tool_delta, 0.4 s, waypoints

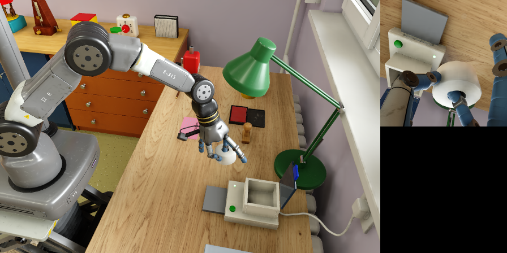R 93 615 580, 32 94 -12, 57 -9 81, 14, tips 0 -13 123, 76 0 122, 0 14 123, -75 0 122. Camera 751, 0 66 75, 100 0 0

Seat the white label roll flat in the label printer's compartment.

R404472534505494513486t500511494i499500500m500484491r500500500
